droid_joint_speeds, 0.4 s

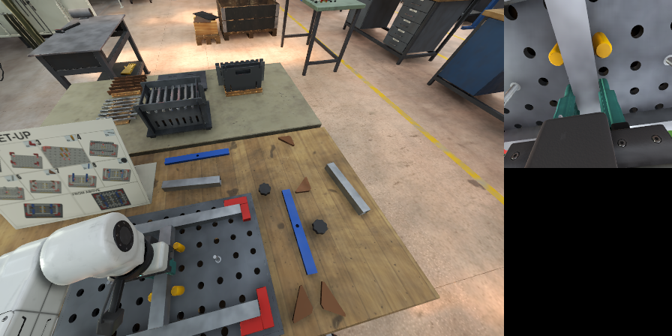R joints -103 79 101 92 -77 -83 9, 588 386 61, -7 0 -100, 1 -100 0, 30. Torso joints 521. Base. Head -12 55. Camera 513 180 542, 56 -12 -82, -21 -98 0

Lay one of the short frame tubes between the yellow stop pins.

[-0.02, -0.05, 0.01, 0.00, 0.04, 0.08, 0.01, 0.81, 0.001, 0.000, 0.000, 0.000, 0.00, 0.00]
